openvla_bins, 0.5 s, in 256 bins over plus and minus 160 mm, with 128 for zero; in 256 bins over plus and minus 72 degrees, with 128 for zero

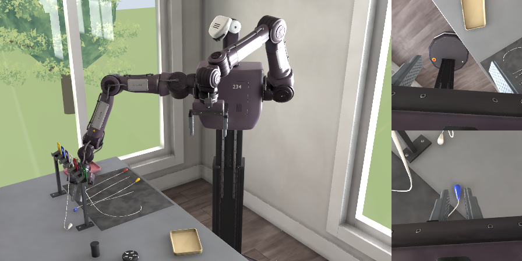R -530 304 1962, -10 93 -36, -99 -6 14, 24. L 46 7 1622, 1 93 37, -99 -4 10, 110. Camera 1049, 0 -93 -37

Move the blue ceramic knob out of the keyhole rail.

124 155 118 128 128 128 55 128 128 128 128 128 128 255
